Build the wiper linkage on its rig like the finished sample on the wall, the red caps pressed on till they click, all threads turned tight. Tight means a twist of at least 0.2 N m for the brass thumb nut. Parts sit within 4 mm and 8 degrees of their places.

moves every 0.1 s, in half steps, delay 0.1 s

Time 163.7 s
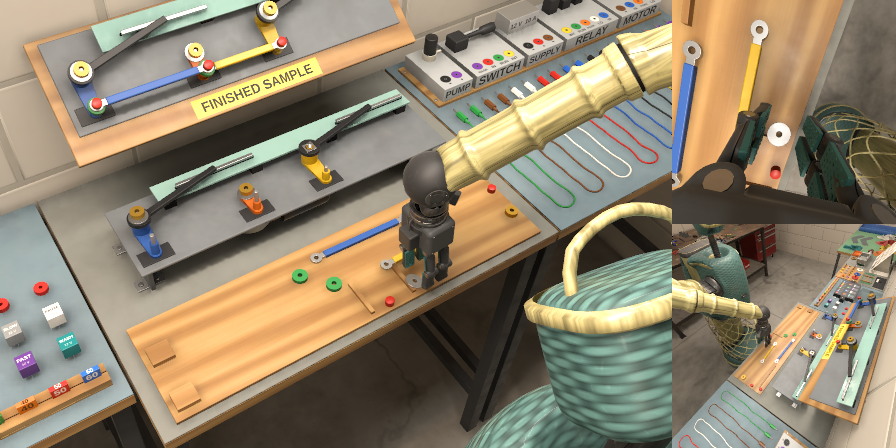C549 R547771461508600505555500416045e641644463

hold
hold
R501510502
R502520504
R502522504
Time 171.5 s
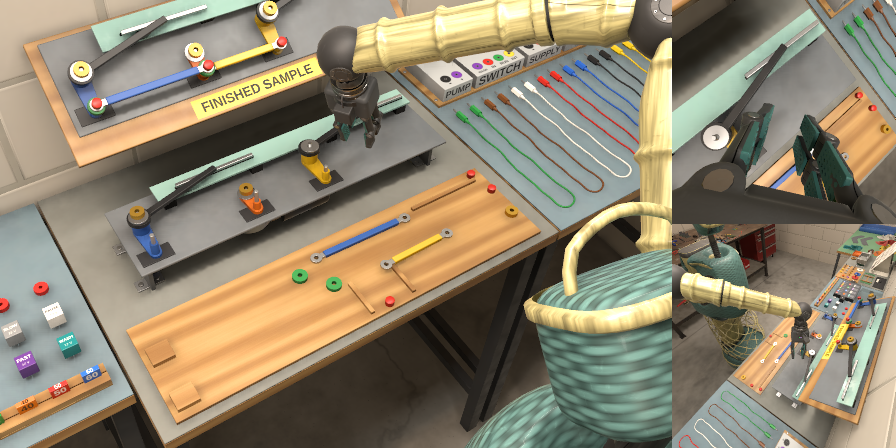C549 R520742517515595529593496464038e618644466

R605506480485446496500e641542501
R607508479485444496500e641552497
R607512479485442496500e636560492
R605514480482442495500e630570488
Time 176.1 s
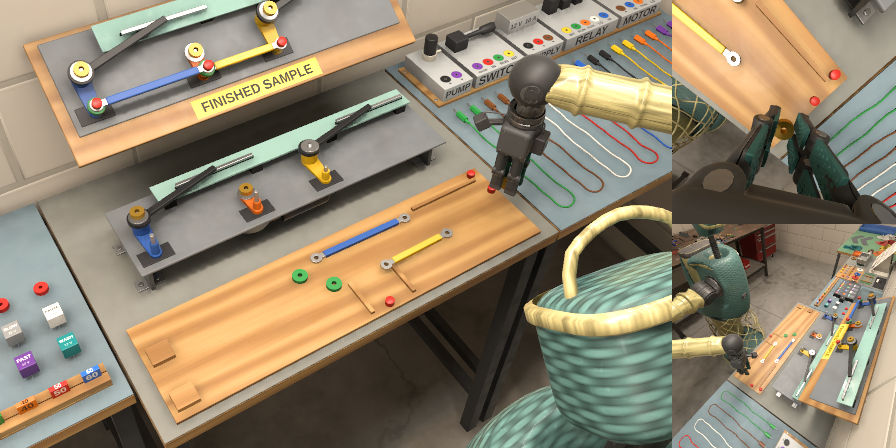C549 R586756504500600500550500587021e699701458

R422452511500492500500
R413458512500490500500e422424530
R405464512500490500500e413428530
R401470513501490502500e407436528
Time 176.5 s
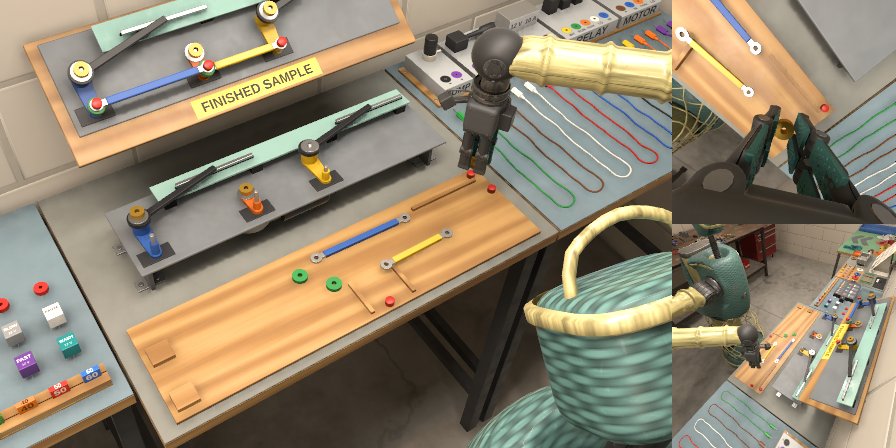C549 R568746507501600500544500590021e683683464

R395474516501488502500e403444528
R397480515501488502500e402454526
R395484514501488502500e399460525
R395486514501488502500e399468523
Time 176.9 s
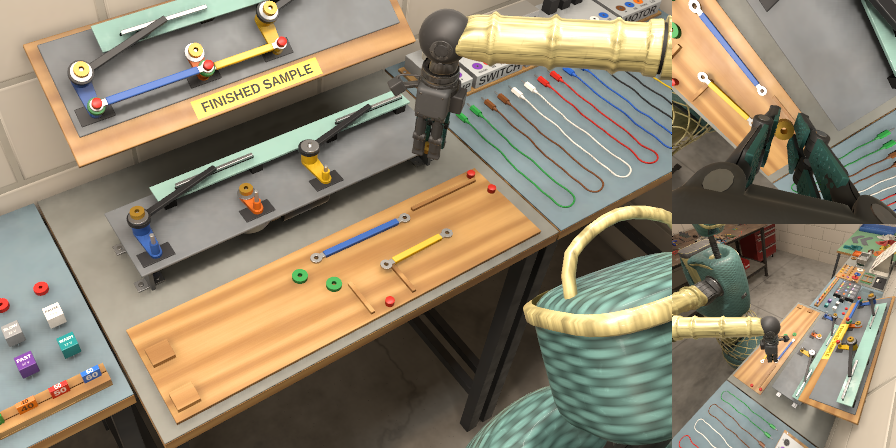C549 R546742510501600499536500593021e662670471

R394488516503488501500e397474519
R394492516503490501500e396484517
R395494516501490502500e397488515
R395496516501490502500e398492512
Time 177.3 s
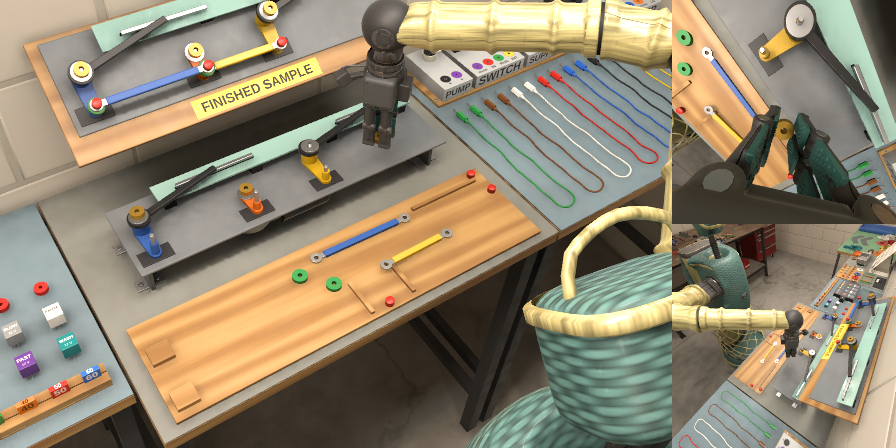C549 R523740514501600500528500596021e638664475

R395500516501492502500e396498511
R397502515501492502500e399506510
R414508514503494501500e416510507
R435516511
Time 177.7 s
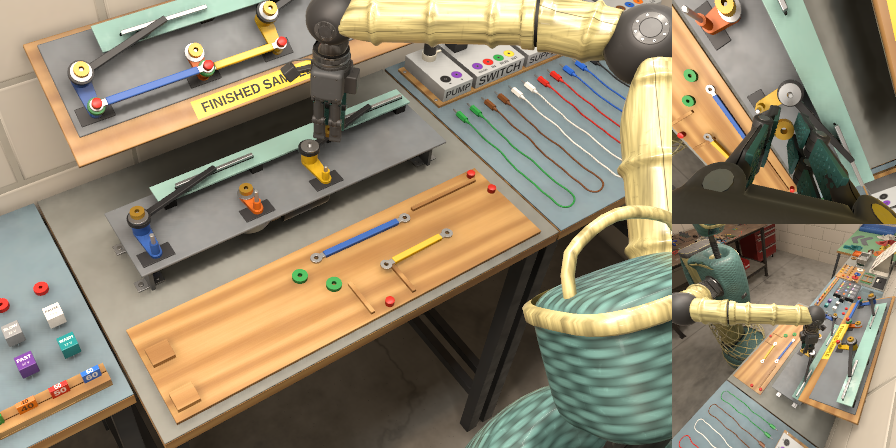C549 R500740517500600499521501598021e615663478

R466518506501498502500
R491518504
R503516501
R503514501
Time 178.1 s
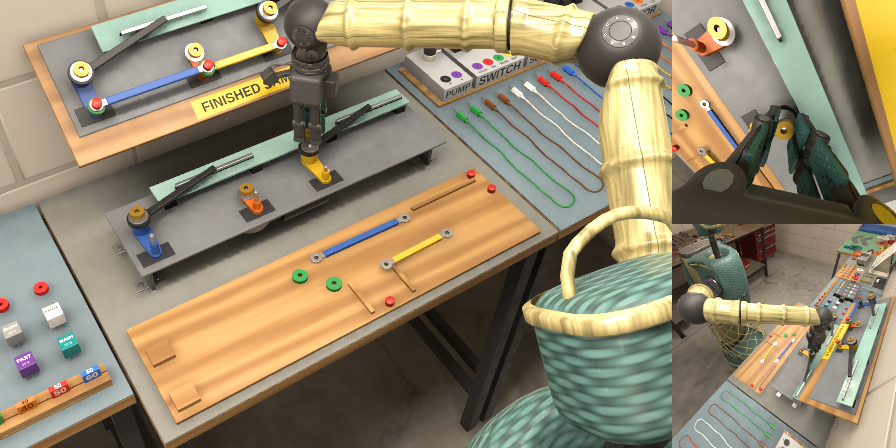C549 R494744518500600500520500598021e606665479

R500508500
hold
hold
hold
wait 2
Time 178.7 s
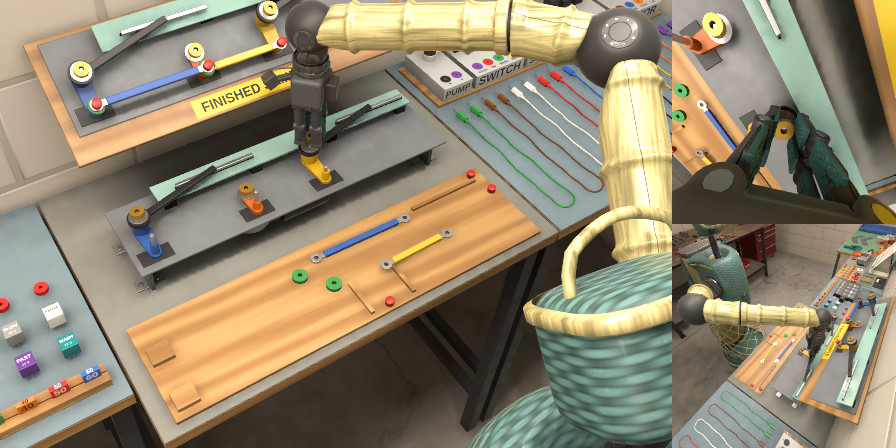C549 R494745518500600500520500598021e606666479

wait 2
R497500499
R497502499502502499500
R499504498
R499506498
R500506500
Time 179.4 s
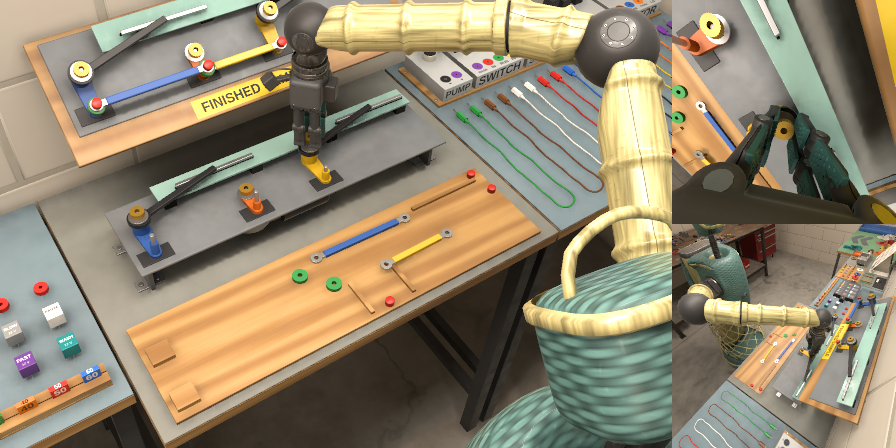C549 R494746518500600501521499598021e606666479

R500508500
R499508498
R499498498
hold
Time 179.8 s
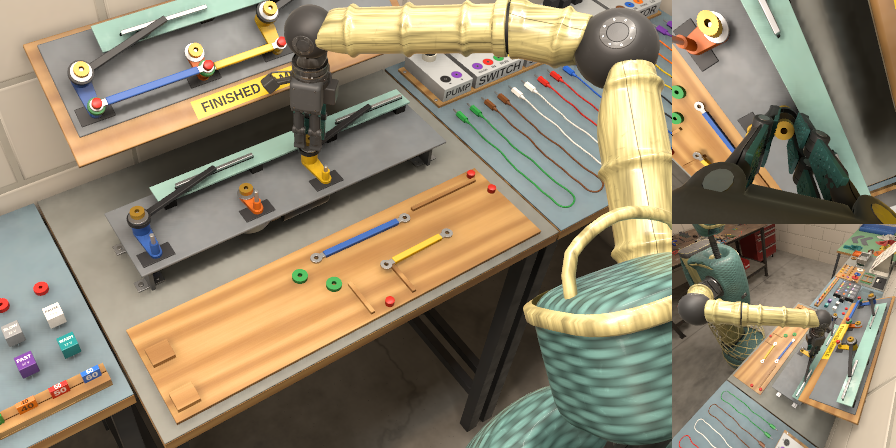C549 R494747518500600501521499598021e605666479

hold
hold
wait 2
R500498500500528500500
R499498498500558500500
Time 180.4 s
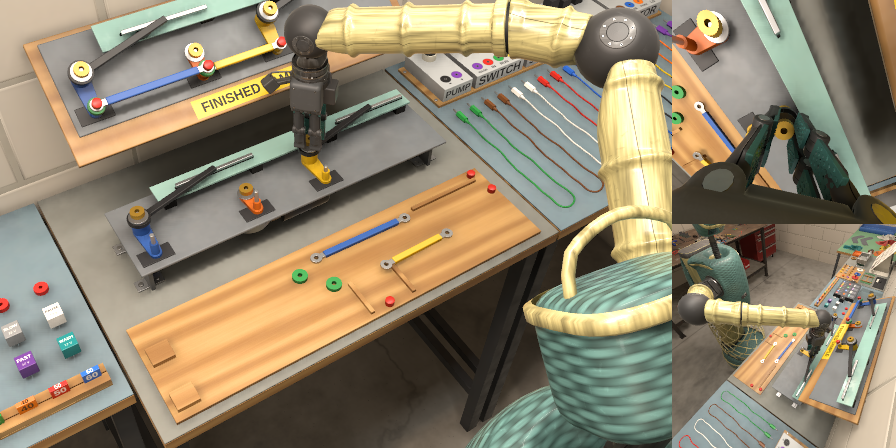C549 R494747518500600500524500597021e605666479

R499498498500568500500e491482491
R499498498500568500500
R499498498500570500500
R499498498500564500500e493484490
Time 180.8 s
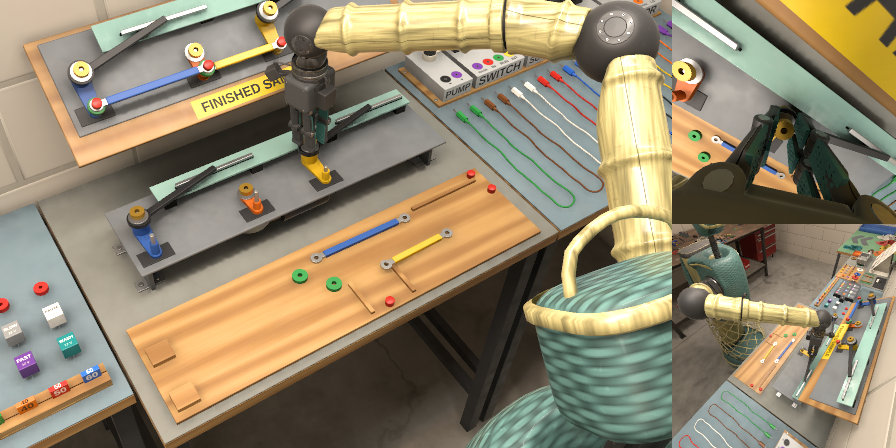C549 R494747518500600500568500573021e604662477

R499498498501540502500
hold
R499498498500502500500
hold
